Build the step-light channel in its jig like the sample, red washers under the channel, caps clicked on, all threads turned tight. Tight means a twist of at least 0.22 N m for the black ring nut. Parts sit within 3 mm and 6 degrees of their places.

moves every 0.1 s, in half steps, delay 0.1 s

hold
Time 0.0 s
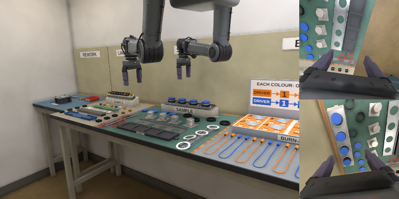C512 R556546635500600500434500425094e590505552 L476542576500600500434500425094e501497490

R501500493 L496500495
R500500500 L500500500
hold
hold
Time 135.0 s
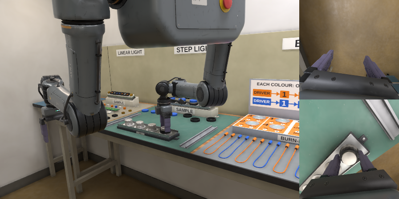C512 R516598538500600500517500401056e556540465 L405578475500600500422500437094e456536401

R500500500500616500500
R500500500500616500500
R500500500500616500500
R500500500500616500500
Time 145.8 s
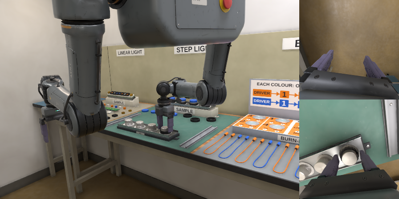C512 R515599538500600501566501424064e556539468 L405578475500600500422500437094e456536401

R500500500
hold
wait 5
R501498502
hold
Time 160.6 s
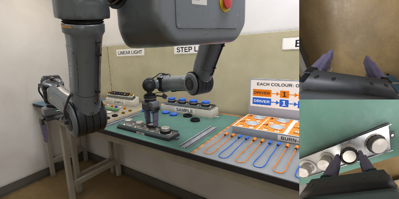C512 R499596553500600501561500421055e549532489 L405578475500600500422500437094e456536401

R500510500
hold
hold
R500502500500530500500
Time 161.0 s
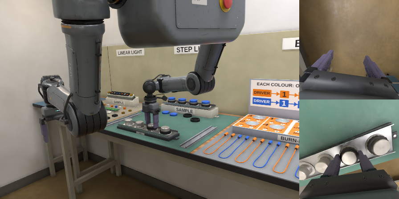C512 R499598553500600501561500421055e551532490 L405578475500600500422500437094e456536401

R500502500500564500500
R499502498500592500500
R499502498500610500500
R499502498500616500500
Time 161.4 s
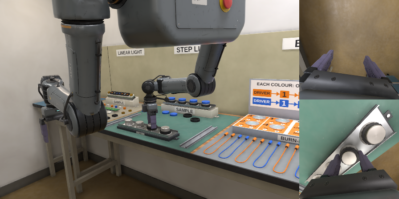C512 R499598553501600501513501401055e550533486 L405578475500600500422500437094e456536401

R499502498500618500500
R499502498501618502500
R499502498501618502500
R499502498500618500500
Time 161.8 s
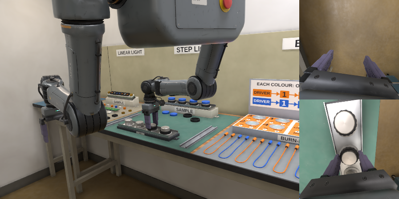C512 R499598552501600500431501427055e550535480 L405578475500600500422500437094e456536401

R499502498500618500500
R497502499500620500500
R497502499500618500500
R497502499500618500500
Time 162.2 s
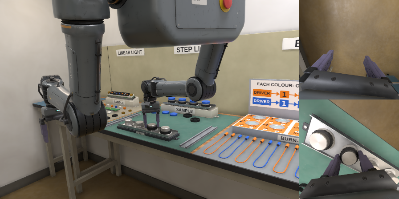C512 R498598552501600499400501508055e549536478 L405578475500600500422500437094e455536401

R497502499500618500500
R497502499500618500500
R498502501500618500500
R498502501500618500500
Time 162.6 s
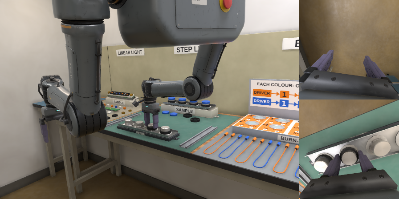C512 R498598552500600500444500583055e546535478 L405578475500600500422500437094e456536401

R498502501500618500500
R498502501500618500500
R500502500501618502500
R500502500501618502500e465486504
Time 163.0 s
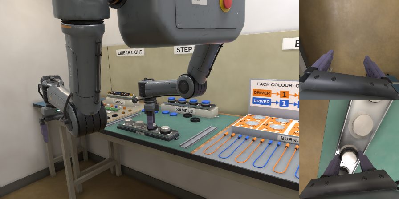C512 R498598553500600500529500596055e540533480 L405578475500600500422500437094e456536401

R500502500500616500500
R500502500500600500500
R500502500500578500510e471488499
R500502500500550500509
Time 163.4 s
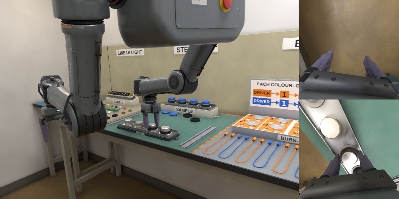C512 R498598553500600500589500546055e532529481 L405578475500600500422500437094e456536401

R499502498500518500500
R499502498500476500500
R497500499500440500500
R500498500500412500500
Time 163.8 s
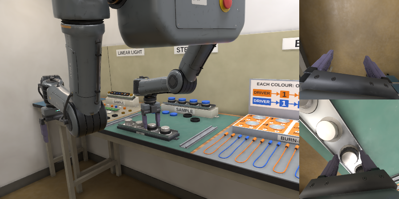C512 R498599553500600500589500546064e531529481 L405578475500600500422500437094e456536401

R500498500501392502500
R499500498501384502500
R499500498498384501500
R500500500500384500500
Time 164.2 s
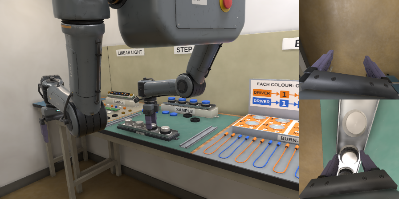C512 R498599552500600500526500596064e539533480 L405578475500600500422500437094e456536401

R500500500500384500500
R501500497498386501500
R502500499499386503500
R500500500501384502500
